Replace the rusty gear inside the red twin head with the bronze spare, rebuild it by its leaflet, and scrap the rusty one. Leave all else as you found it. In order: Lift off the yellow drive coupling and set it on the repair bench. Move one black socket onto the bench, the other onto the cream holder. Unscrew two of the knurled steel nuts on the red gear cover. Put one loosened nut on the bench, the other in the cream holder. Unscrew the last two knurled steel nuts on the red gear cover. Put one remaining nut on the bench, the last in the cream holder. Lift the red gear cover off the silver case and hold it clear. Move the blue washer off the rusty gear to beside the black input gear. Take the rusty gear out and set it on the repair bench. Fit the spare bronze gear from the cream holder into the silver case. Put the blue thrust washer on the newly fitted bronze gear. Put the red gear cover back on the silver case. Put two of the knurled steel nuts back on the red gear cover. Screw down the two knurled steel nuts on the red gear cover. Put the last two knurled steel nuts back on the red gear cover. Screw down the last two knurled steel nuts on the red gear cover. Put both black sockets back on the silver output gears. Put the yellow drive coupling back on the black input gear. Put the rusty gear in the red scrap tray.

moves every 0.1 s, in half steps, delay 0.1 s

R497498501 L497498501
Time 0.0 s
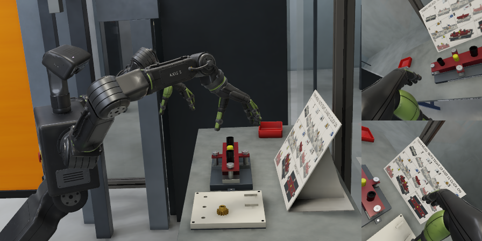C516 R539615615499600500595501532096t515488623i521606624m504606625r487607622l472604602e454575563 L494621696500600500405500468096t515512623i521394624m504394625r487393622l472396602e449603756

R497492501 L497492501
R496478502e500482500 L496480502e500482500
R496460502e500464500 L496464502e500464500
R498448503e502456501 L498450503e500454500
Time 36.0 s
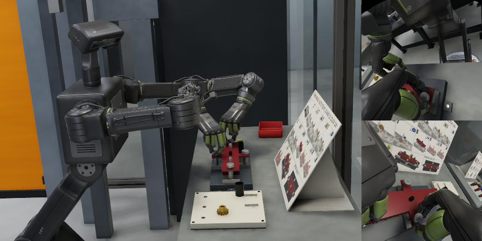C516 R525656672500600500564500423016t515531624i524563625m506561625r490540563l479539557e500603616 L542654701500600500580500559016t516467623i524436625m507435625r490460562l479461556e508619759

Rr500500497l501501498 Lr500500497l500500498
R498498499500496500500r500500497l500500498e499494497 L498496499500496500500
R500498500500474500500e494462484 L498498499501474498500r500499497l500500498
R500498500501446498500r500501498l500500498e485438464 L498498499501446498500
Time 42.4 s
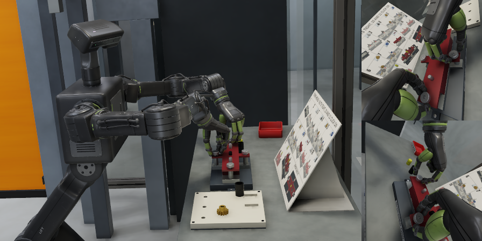C516 R525656672500600500581500559026t516526624i524567626m506567625r490540561l479539557e487599583 L542654702500600500446500584025t515473624i524434625m507433625r490459559l478459553e492621786

R499498502499596502500r500500502 L498498499500596500500r500500502l501501502
R497498501500598500500r500500502l500500502 L498498499500598500500t500501500r500500504l501501504
R497498501500600500500e534494594 L498498499500600500500r500500502l500501502
R496500499499596502500t499504500i500494500m500495500 L498498499500596500500t500496500m500505500r500500504l500500504
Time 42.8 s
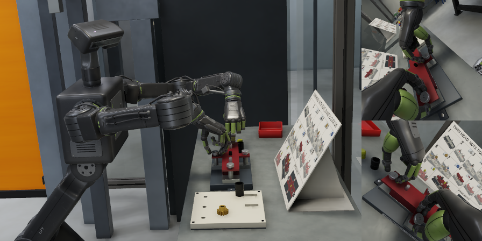C516 R525656672500600501598500482026t516526624i524567626m506567625r490540565l478539559e496596602 L542654702500600500524500597026t515474624i524433626m507432625r490460563l479461557e501623773

R496498499496582502500e518486579 L498496499500582500500l500500503
R496500499496562502500i500494500m500495500e506466564 L498496499500560500500m500505500
R496498499499534502500t501500500i500499500m500499500e499466538 L497498498500534500500t500497501m500499500r500500501
R496498499500506500500t502508498i499496498m500497498r500500499l501500499 L496498499503506499500t500497501
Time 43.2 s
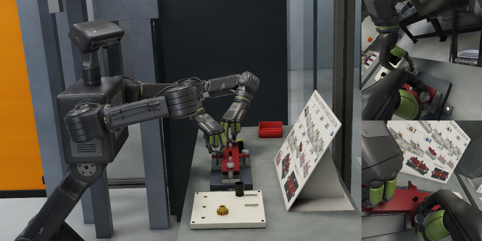C516 R525656672500600500576500435019t514528624i524562626m506563626r490540566l478539560e498592614 L542654701500600499569501572021t515470624i524433626m507435626r490460566l479461560e506622763

R497498498500476500500t503516496i499492497m500493497r500500497l501500497e494486484 L497498501503474499500t500496500
R497498498500448500500t502519494i498490497m500491496 L497498501501448498500t501494498i500505499m499507498r500500499l500500499
R497496498500424500500r500500497l501500497e487506432 L496498499501424498500t501488496i499508498m499511497r500500497l500500497e470504568
R498496499500408500500t501518494i498489497m500491497r500500497l501501497 L497498498499408497500t501489496i499508498l501500497
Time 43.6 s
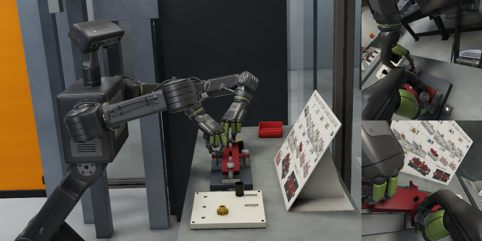C516 R525656672500600500585500448016t516531624i524562625m506562625r490540563l479539557e497589611 L542654702500600500557500582019t515468625i524433626m506434626r490460566l479461560e504622767

R499496497500402500500t500515495i499490496m500492497 L498498499498402499500t502486495m500509496r500500497
R499496497501402498500t500517495i499489497r500500497l500500498e466512413 L498498499498402499500t502484494i499507498m500509496r500500497l501499498
R499496497501406498500t500518494i498489496m500491496l500500498 L498498499498404499500t502482494i498508498m500510496l501500498
R499496497503410499500r500501497l500500498 L498496499498408499500r500500497l500500498
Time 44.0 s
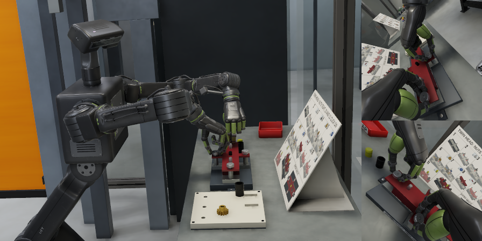C516 R525656672499600499599501517016t516531624i524562625m506562625r490540560l479540555e491592593 L542654702500600501489499599016t515468624i524435625m506437625r490460562l479460556e496622782

R499496497503416499500l500501498 L498496499498416499500l500500498
R499496497503424499500e482508469 L498496499500424500500r500499497l500500498e499504502
R500496500500428500500 L500496500500426500500
R501496498500428500500r499501499l500501499 L501496498501426498500t501482493m499509496r500499498l500499498
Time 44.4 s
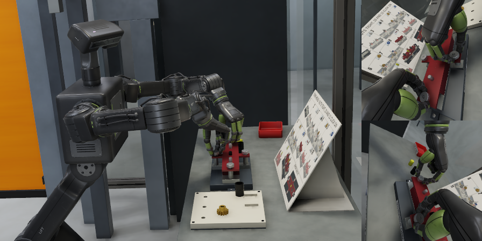C516 R525656672500600500569500572016t516531624i524562625m507562625r490541557l479540552e486595582 L541654702500600500432500573016t516468624i523436625m506437625r490460559l479460554e492621787

R501496498502430501500e508560495 L501496498501428498500
R501496498502432501500e514572507 L501496498501430498500
R501496498502436501500r500502499l500501499 L501496498501436498500m500508497r499499499l500499499
R500496500502450501500 L502494501500450500500e524492468
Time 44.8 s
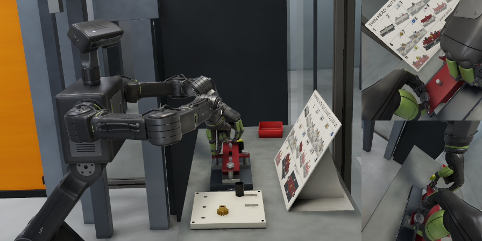C516 R525656672500600500523500597016t516531624i524562625m507562625r490542556l478541551e487605582 L541654702500600500404500528016t515469624i523436625m506438625r491459557l479459552e496622781

R500496500502476501500 L502494501500474500500
R498496499500494500500
hold
hold
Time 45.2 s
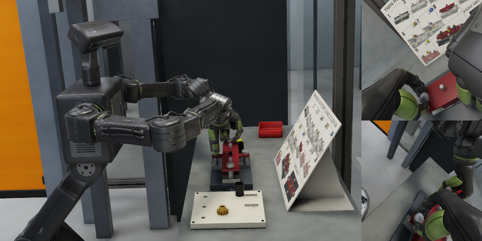C516 R525656672500600501500499600016t516531624i524562625m507562625r490543556l478542550e489609584 L541654701500600499400500505016t515469624i523437625m506438625r490458556l478458551e499621777

L498498499500500500500
hold
hold
hold
L498498499500500500500
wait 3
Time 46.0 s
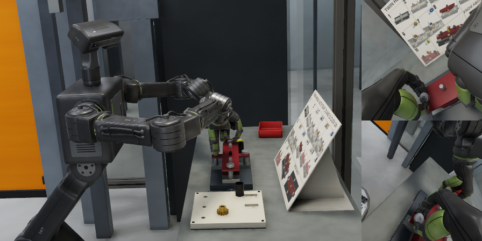C516 R525656672500600500500500600016t516531624i524562625m507562625r490543556l478542550e489609584 L541654701501600499400501505016t514469624i523437625m506438625r490458556l478458551e499621777

Rt499514496i499492498m499494498 L500496500502500501500t502485496i500505499m500506498r500499500
R500496500500502500500t500505499i500497499m500498499 L502494501502502501500t501495499i500502500m500502500
R500496500500524500500t500499500i500501500m500501500 L502496501502522501500t500501500i500499500m500499500r500501500
R498498499500548500500t500497500i499503500m501503500 L502496501502548501500t500503500i499497500m500497500r500501500
R498498499500562500500t500496500i499504500m500504500 L499496502500564500500i500496500m500496500
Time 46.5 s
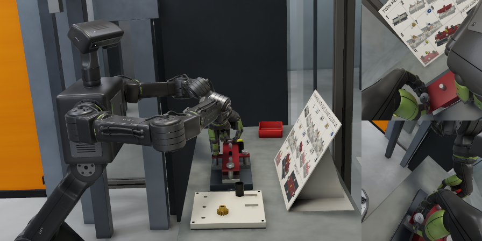C516 R525656672500600500507500600018t516530624i524563626m506563625r490543556l478542550e488608583 L541654701500600500401500512019t515471624i523437625m506438626r490458556l478458551e498621779

R496498499500570500500 L499498502500570500500m500497500
R494498501500574500500t500499500 L497500501500574500500i500499500
R496498499502576501500t499500500i500501500m500501500r500498504l501498504 L498500499498578499500t500501500m500498500r500501502l500501502
R496498499502580501500t499500500m500501500l501497504 L498498499497580501500r500501506l501502505
